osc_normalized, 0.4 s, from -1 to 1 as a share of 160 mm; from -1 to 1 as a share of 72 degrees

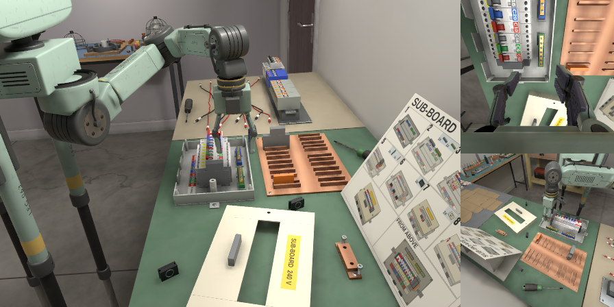R 594 -10 127, 0 0 -100, 100 0 0, 67. Base. Camera 587 -812 527, -1 88 -47, 100 -3 -6

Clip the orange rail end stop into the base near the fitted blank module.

[0.571, -0.098, -0.152, -0.001, 0.003, 0.000, -0.11, 0.000, 0.000, 0.000]
